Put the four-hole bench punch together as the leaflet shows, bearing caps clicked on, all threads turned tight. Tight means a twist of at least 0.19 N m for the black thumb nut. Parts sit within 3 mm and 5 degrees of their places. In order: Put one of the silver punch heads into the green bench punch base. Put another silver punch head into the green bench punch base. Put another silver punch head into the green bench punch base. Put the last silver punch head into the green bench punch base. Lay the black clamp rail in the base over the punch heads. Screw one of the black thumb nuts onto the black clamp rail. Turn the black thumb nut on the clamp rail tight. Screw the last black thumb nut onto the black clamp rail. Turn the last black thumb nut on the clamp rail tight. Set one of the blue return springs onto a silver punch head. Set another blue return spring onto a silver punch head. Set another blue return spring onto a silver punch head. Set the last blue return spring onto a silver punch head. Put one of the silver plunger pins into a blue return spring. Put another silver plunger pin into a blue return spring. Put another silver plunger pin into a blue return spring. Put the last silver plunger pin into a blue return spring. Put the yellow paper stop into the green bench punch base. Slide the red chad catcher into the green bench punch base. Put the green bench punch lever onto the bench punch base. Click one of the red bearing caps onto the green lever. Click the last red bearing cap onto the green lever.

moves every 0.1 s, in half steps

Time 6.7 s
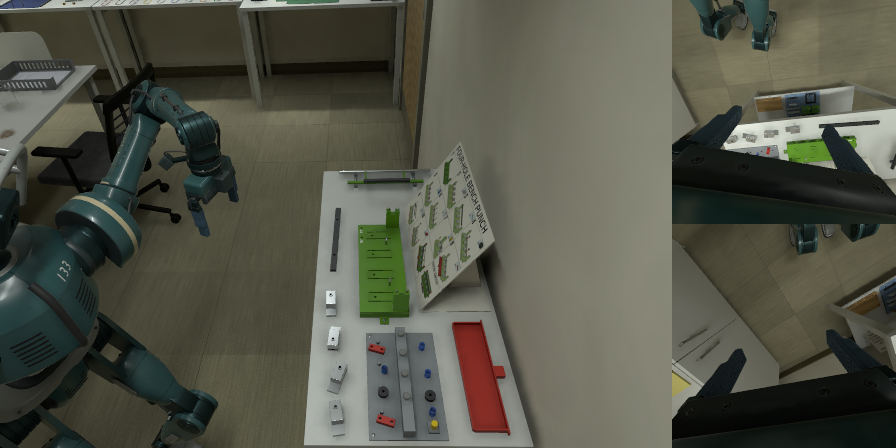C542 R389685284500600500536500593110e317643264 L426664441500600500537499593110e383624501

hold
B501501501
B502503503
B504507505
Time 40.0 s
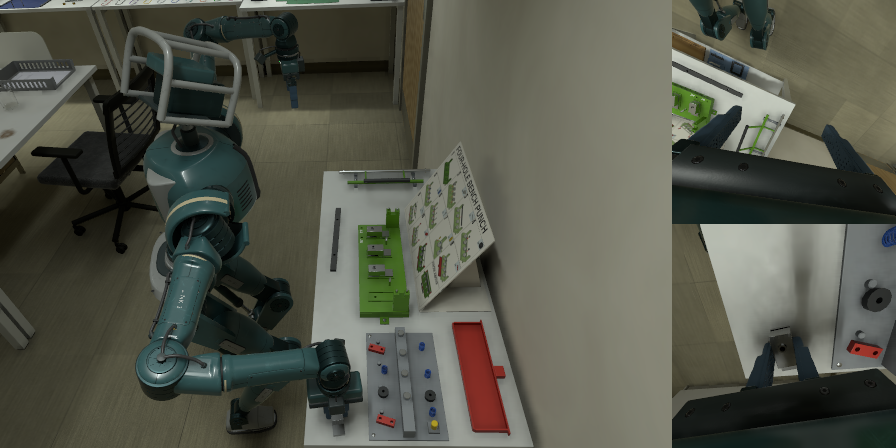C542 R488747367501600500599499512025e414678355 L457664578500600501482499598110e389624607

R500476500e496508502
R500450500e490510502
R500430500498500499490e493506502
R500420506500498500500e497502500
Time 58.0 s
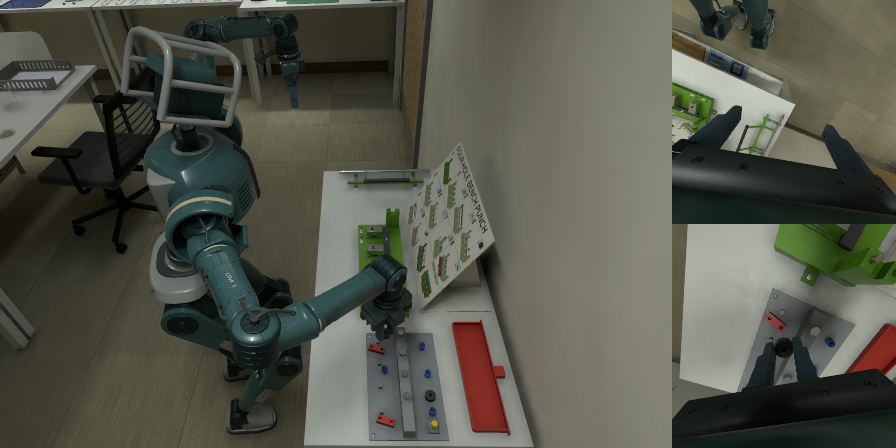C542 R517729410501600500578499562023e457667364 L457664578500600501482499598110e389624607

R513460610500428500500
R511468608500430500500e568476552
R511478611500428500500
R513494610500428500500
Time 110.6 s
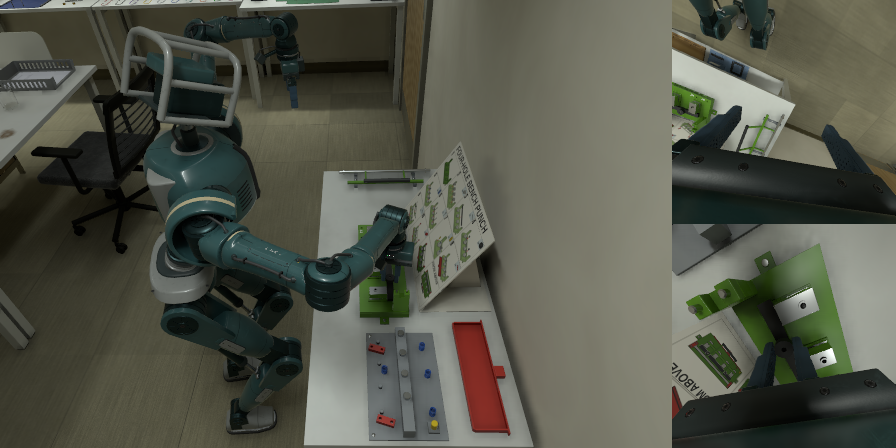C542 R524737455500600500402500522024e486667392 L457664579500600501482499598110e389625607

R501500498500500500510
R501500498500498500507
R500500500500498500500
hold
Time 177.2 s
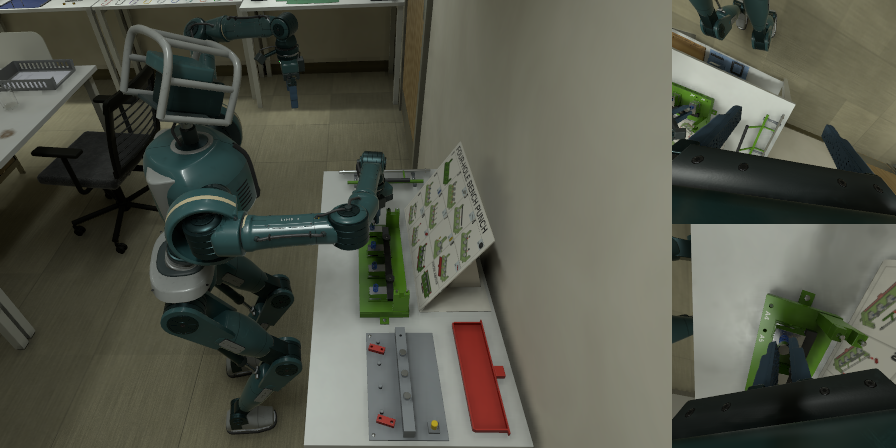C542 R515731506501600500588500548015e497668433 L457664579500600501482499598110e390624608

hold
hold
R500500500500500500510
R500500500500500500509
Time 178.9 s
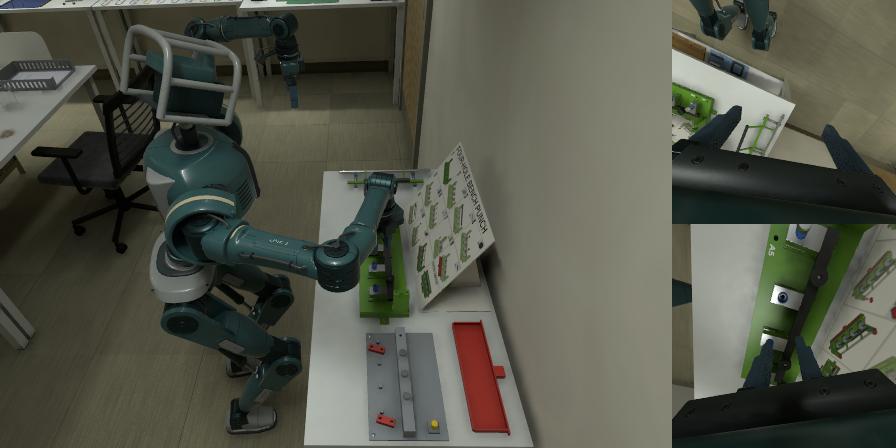C542 R519724469501600500588499548031e490665399 L457664578500600501482500598110e390624608

R510492394e457492425
R510492394
R510494394
R512496393
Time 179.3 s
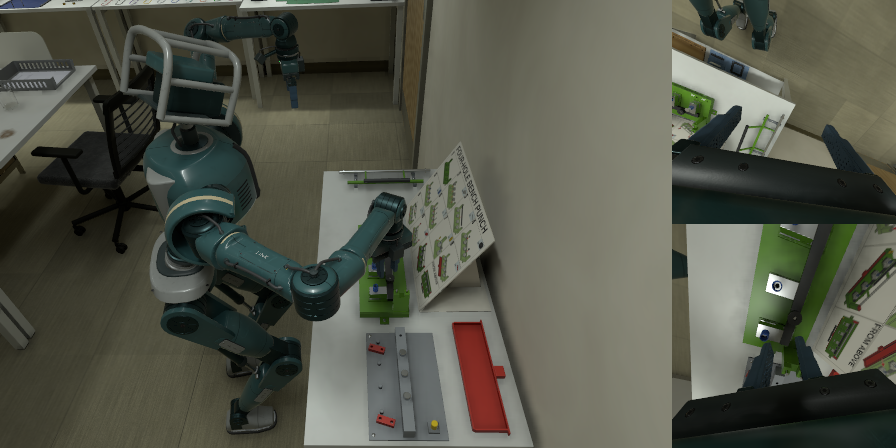C542 R522722446501600500588499548031e479664383 L457664579500600501482500598110e390624608

R512500393
R512506393
R512518396500500503500
R512528399
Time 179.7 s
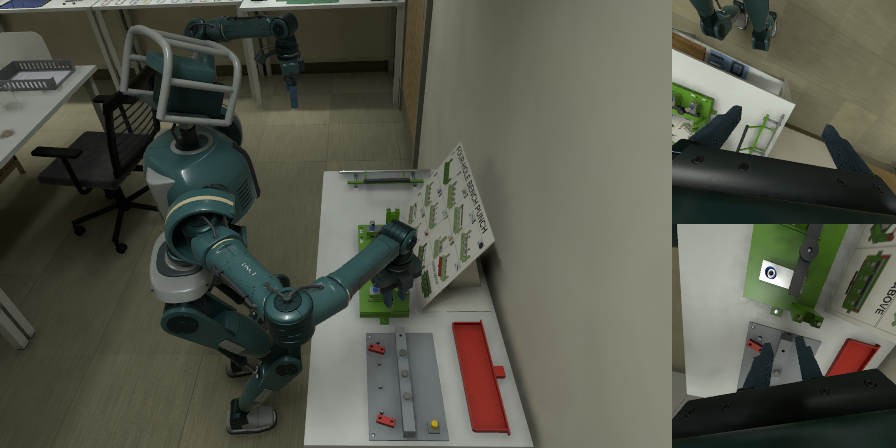C542 R524724423500600500588499548031e468666372 L457664578500600501482499598110e390624608

R511532400
R510528407e465504477
R507522429e475500483
R505514451
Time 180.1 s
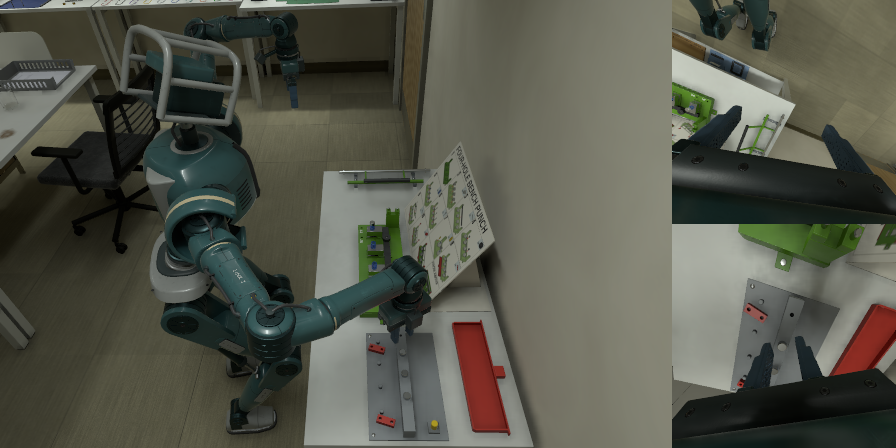C542 R527730403500600501588500548031e461668367 L457664578500600501482499598110e390624608

R503510473
R502504489
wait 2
R500500500
hold
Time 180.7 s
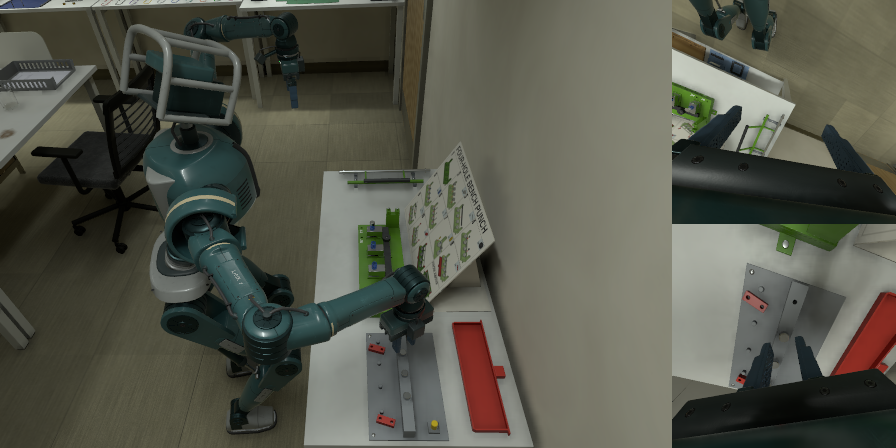C542 R527731399500600500588500548031e460668366 L457664579500600501482499598110e390624608

R500504500
R500518500
R500534500500502497500
R498536499
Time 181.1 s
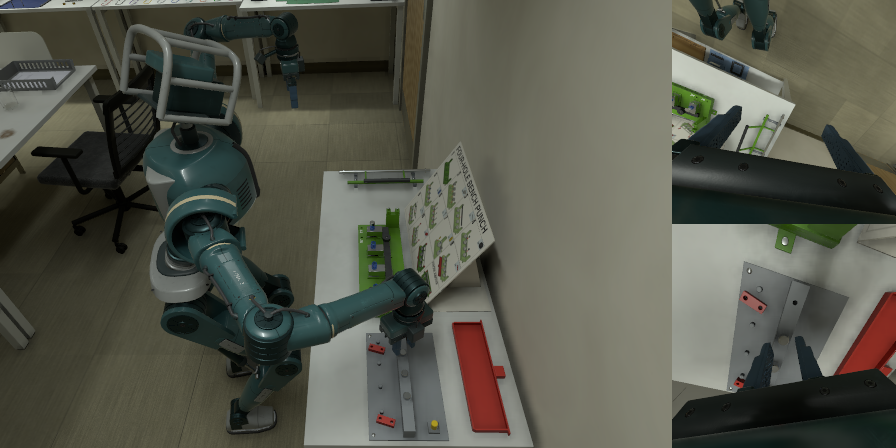C542 R527735399501600500588499548031e460669366 L457664579500600501482499598110e390624608

R498530499
R500520500
R502512501
hold
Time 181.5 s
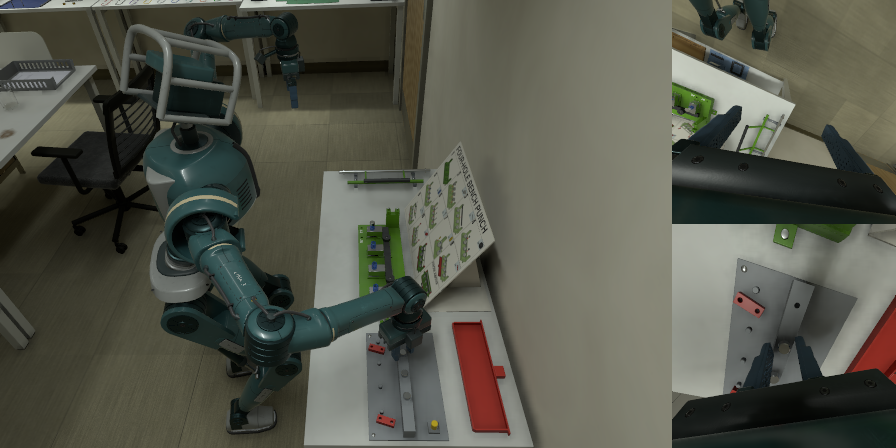C542 R527740399501600500588499547031e460670366 L457664579500600501482499598110e390624608

hold
R500500500500498500481
hold
hold
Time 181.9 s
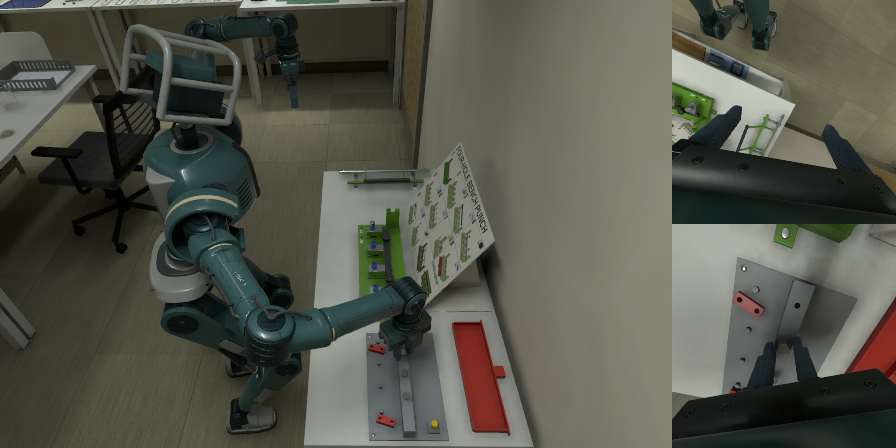C542 R527740399501600500588499548019e460670366 L457664579500600501482499598110e390624608

hold
R500496500500502500494
R500482500
R500466500
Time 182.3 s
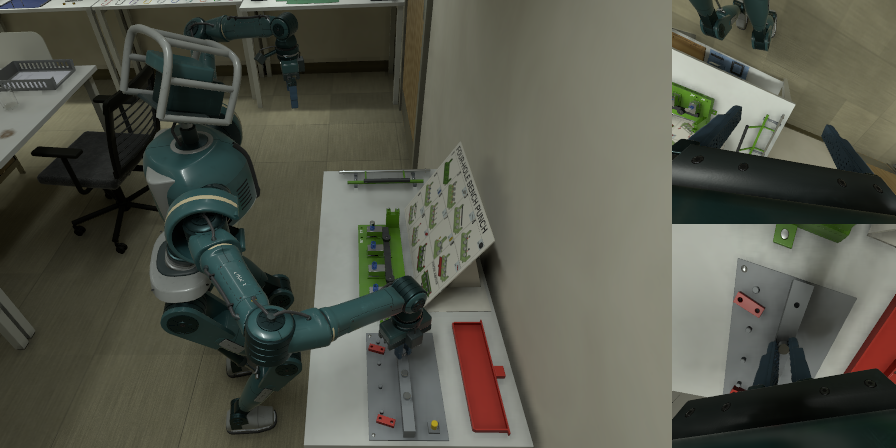C542 R527738399501600500588499547015e460670366 L457664578500600501482499598110e390624608

R500454500
R499446504
R495440527
R492438554
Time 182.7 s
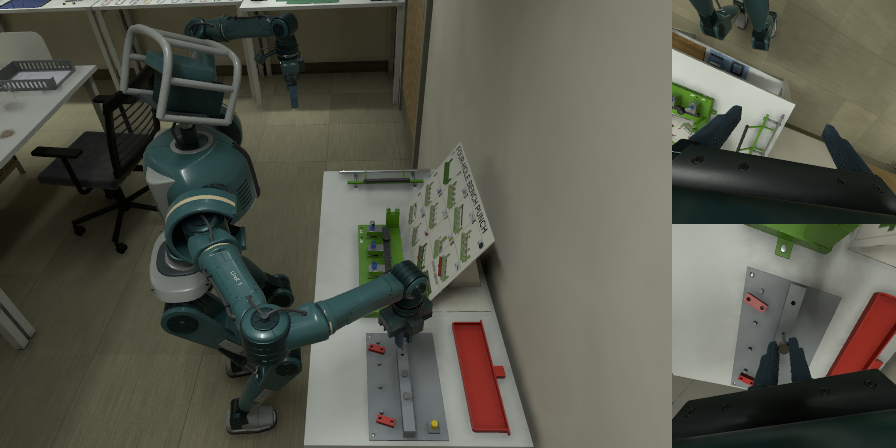C542 R527727402501600500588499547015e459668366 L457664578500600501482499598110e390624608

R490450581e528480519
R488464596
R487468603
R488470601
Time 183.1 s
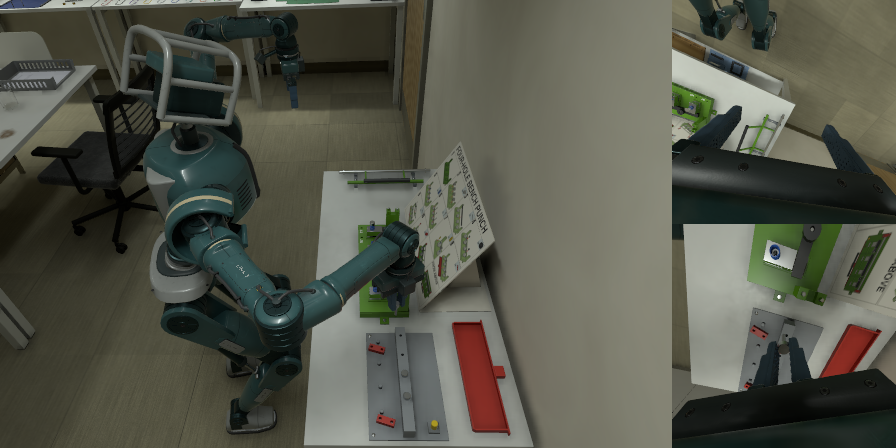C542 R524718421501600500588499547015e467664371 L457664579500600501482499598110e390624608

R487476603
R485484604
R485496604e550484555
R485504604
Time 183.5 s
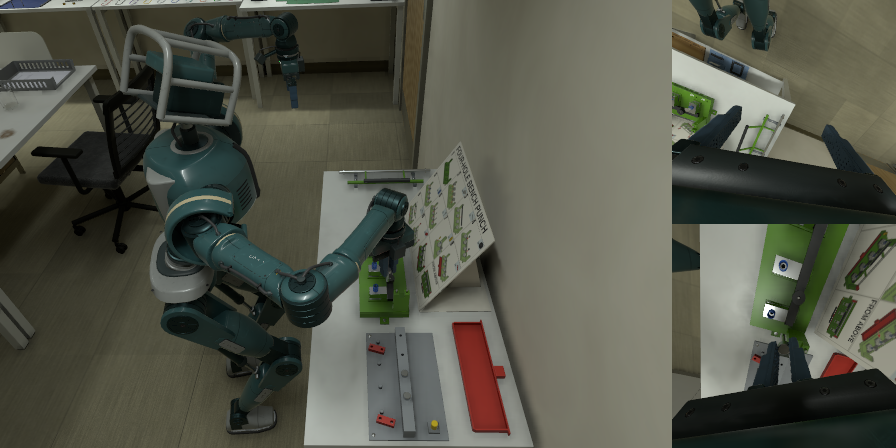C542 R521714444501600500588499547015e478661382 L457664578500600501482499598110e390624608

R487510606
R487510606
R487510606
R487512603
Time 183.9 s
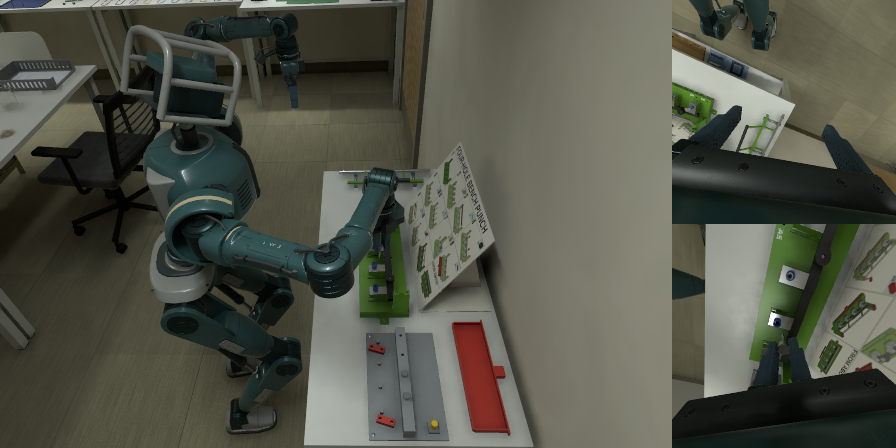C542 R517716467501600500588499547015e488661397 L457664578500600501482499598110e390624608

R487512593
R489512579
R493512553
R497512527
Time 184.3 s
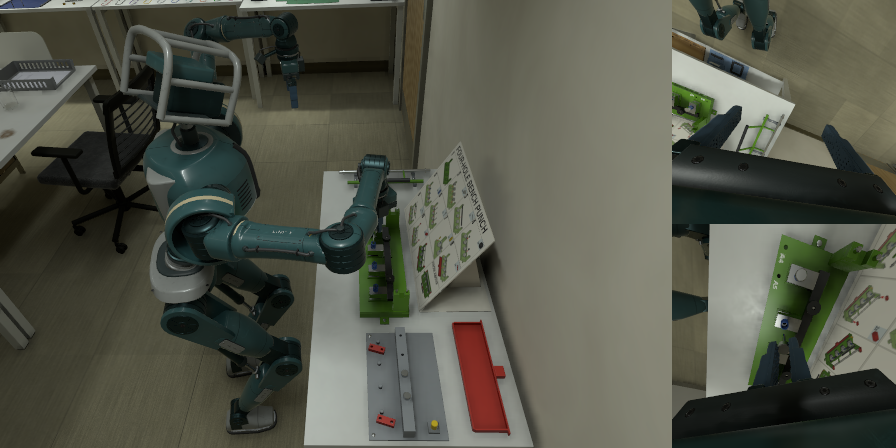C542 R515719484501600500588499547015e494662412 L457664579500600501482499598110e390624608

R499512510
R499510504
hold
R500502500
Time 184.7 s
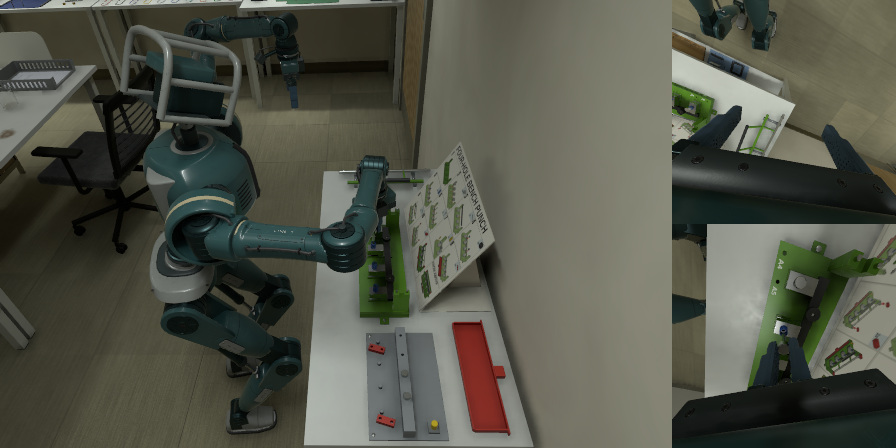C542 R515721486501600500588499547015e494663413 L457664579500600501482499598110e390624608

R500502500
hold
hold
hold
Re500496500
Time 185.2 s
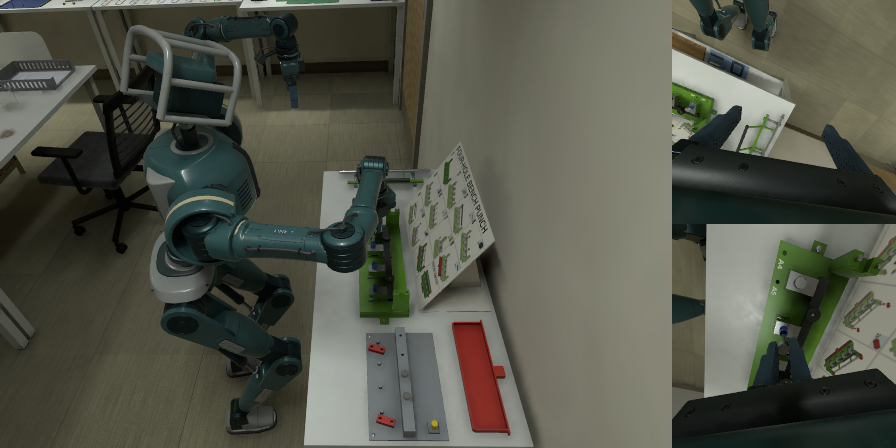C542 R515721486501600500588499547015e494663413 L457664579500600501482499598110e390624608

R500502500503500500500
R500506500
R498510499
R498510499
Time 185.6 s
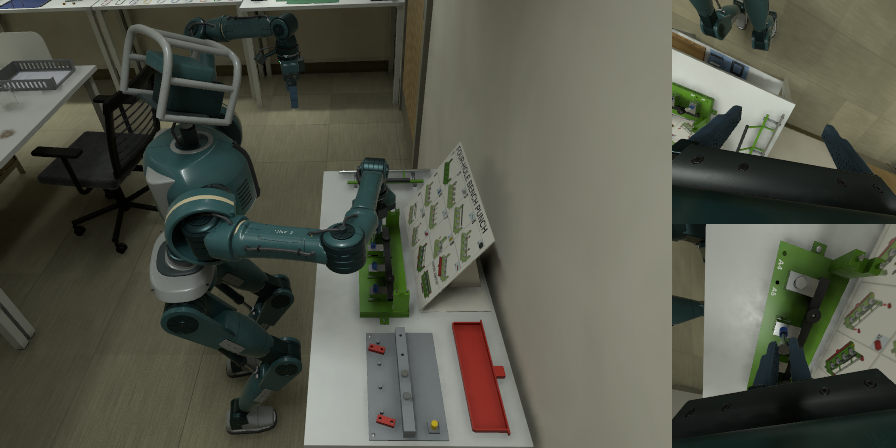C542 R515722486501600501588498547015e494663412 L457664578500600501482499598110e390624608

R500510500
R500510500
R500510500
R500510500
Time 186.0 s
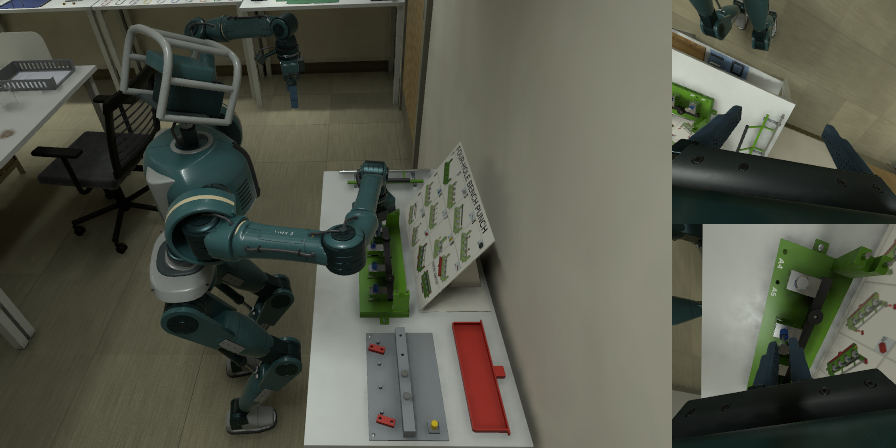C542 R515724486501600501588498547015e494664412 L457664579500600501482499598110e390624608

R500510500
R500510500
R500510500
R500510500
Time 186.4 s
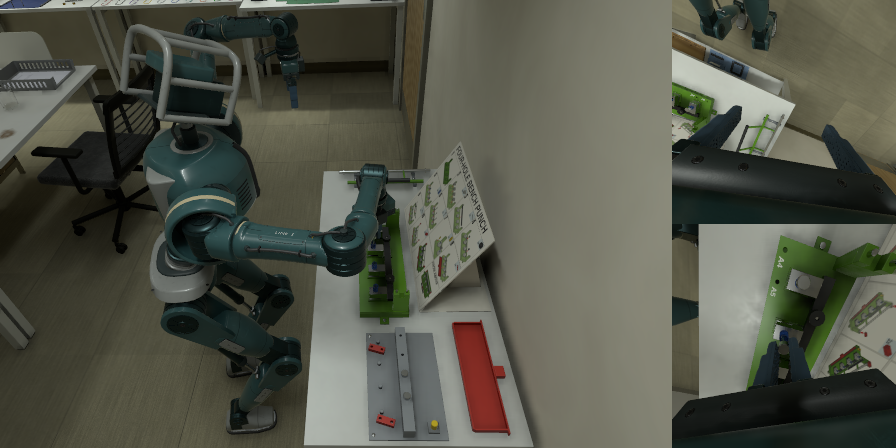C542 R515727486501600501588498547015e494665412 L457664579500600501482499598110e390624608

R500510500
R500510500
R500510500
R500510500
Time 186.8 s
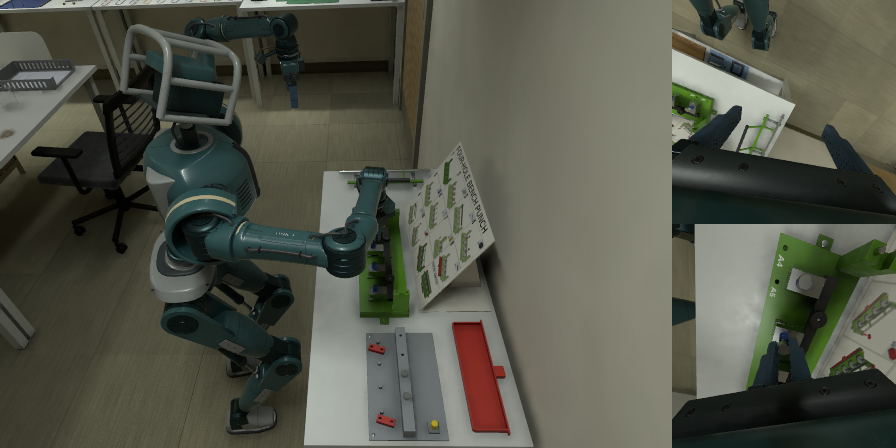C542 R515729486501600501588498547015e494667412 L457664579500600501482499598110e390624608

R500510500
R500510500
R500510500
R500508500
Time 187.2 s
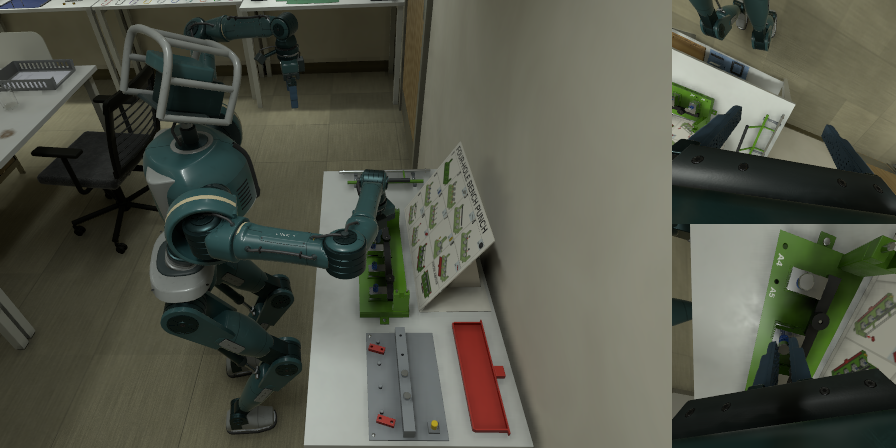C542 R515731486501600501588498547015e495668412 L457664579500600501482499598110e390624608

hold
hold
R500502500500500500510
R500502500499500502509
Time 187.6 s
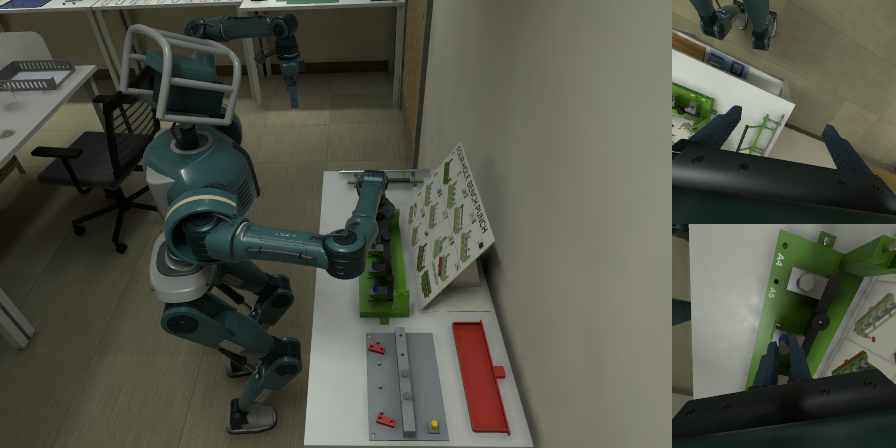C542 R515731486501600501588498547019e495668412 L457664578500600501482499598110e390624608

hold
hold
R500490500
R500472500
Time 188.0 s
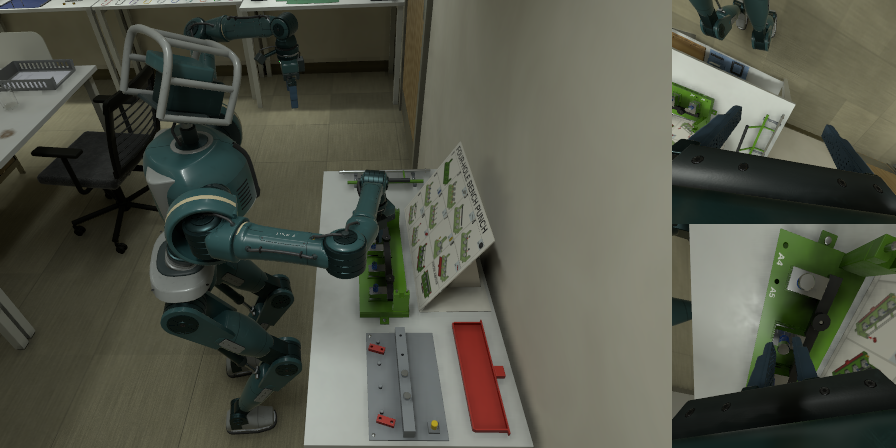C542 R515731486501600501588499547024e495668413 L457664578500600501482499598110e390624608

R503466481
R505476449
R508486422500500500507e476488434
R511490406e467490420
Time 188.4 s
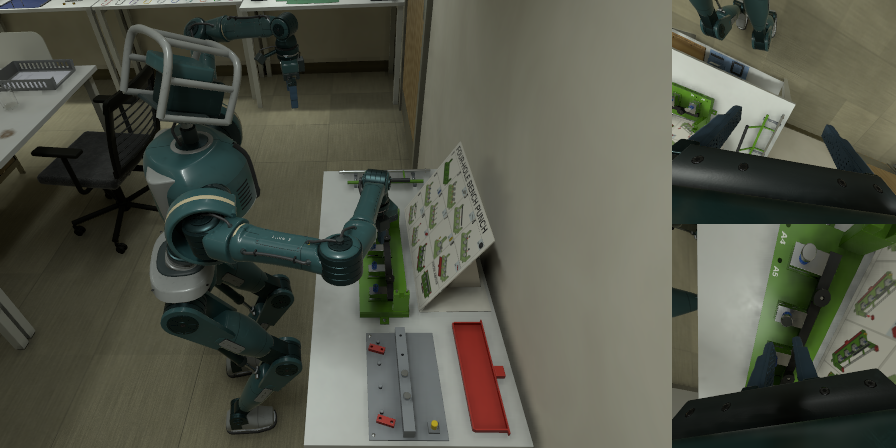C542 R516725476501600501588499547028e492665404 L457664578500600501482499598110e390624608

R512490401e462498422
R514490400e458494426
R511492400
R511490400
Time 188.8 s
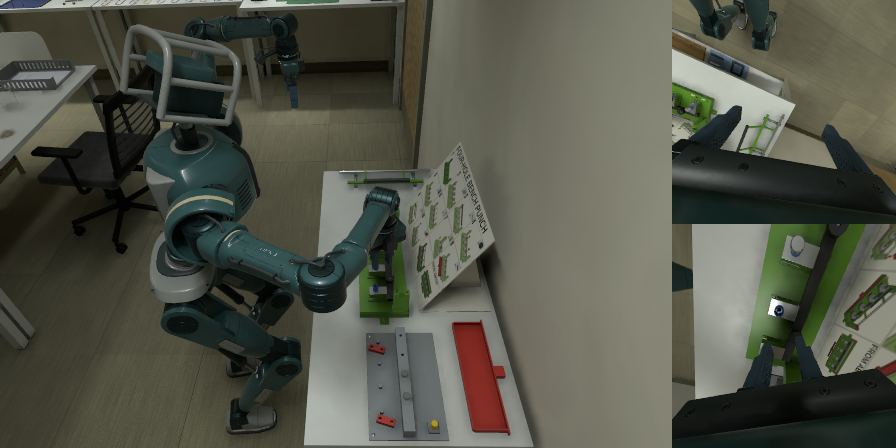C542 R519723454501600501588499547031e482664387 L457664579500600501482499598110e390624608

R512490399499498502500
R514494400
R512500401
R511508400
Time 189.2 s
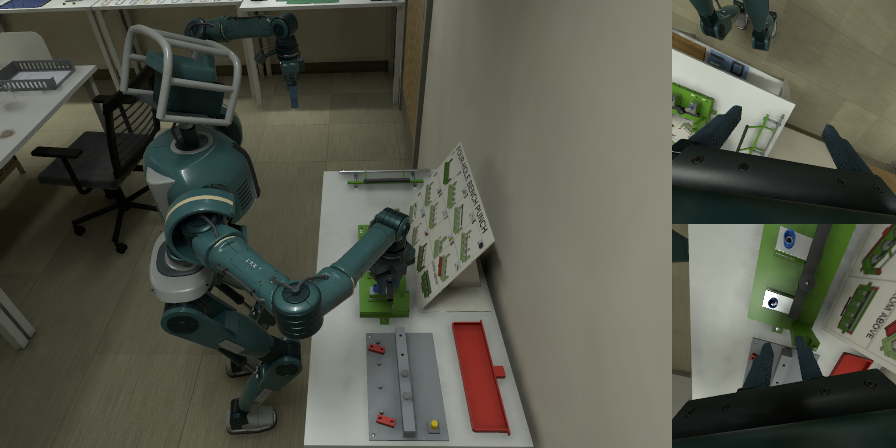C542 R521722432500600501588499548031e471665375 L457664579500600501482499598110e390624608

R511514400
R512520401
R512522401
R511522403
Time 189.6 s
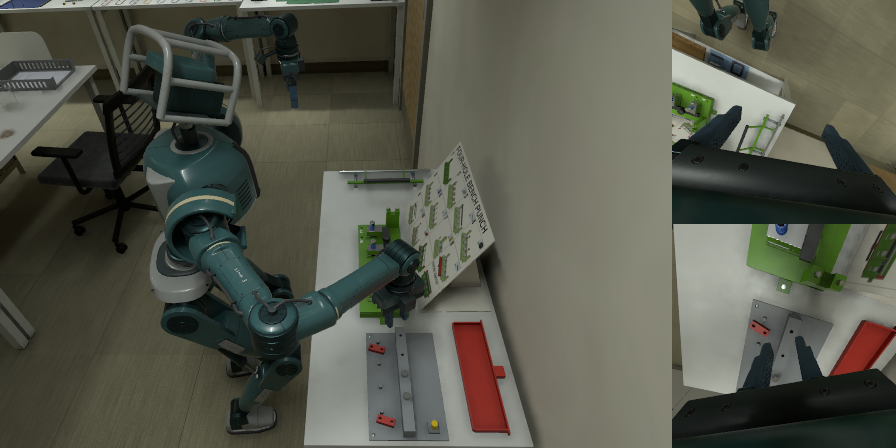C542 R524726410500600501588499548031e462667367 L457664579500600501482499598110e390624608

R511520406
R511520406
R509516423
R507512447e491496495
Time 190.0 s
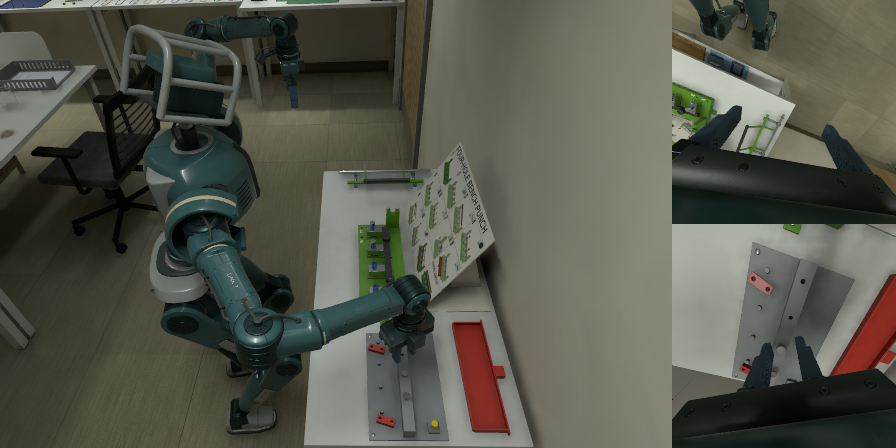C542 R526730391500600501588499548031e456669364 L457664578500600501482499598110e390624608

R505506470
R502504486
R501502493
R500500497
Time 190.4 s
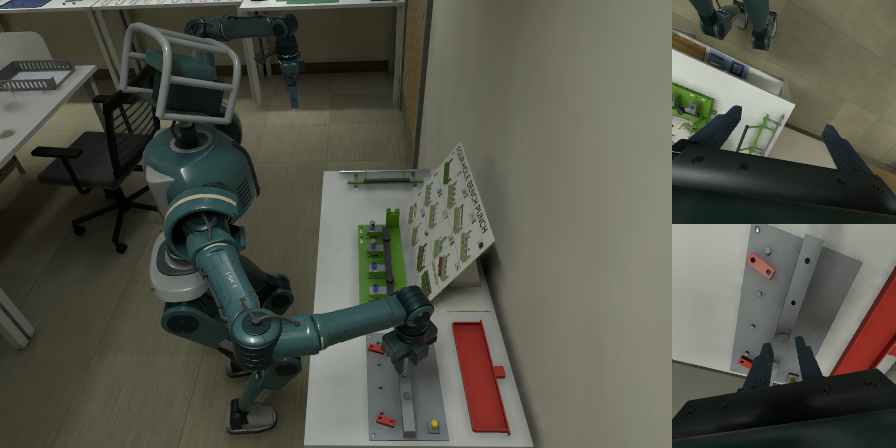C542 R527731386500600501588499548031e455668363 L457664579500600501482499598110e390624608

hold
R500500500
hold
R500510500
R497526500
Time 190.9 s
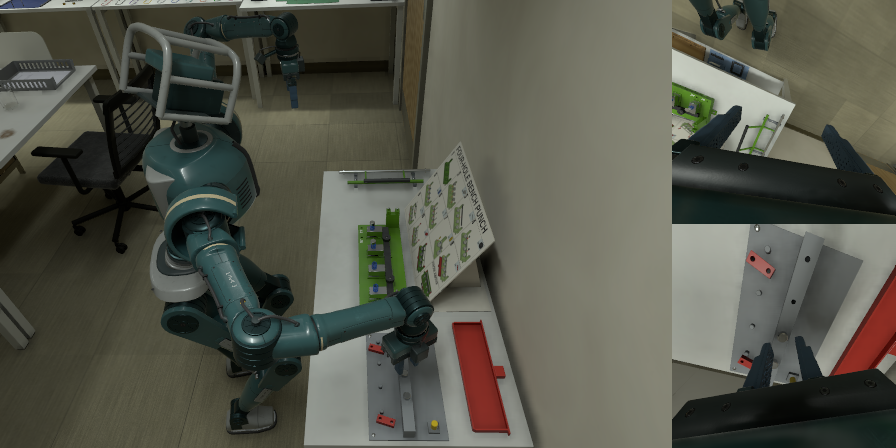C542 R527732386501600501588499548031e455668363 L457664579500600501482499598110e390624608

R496536499
R498534499
R500524500
R502514501
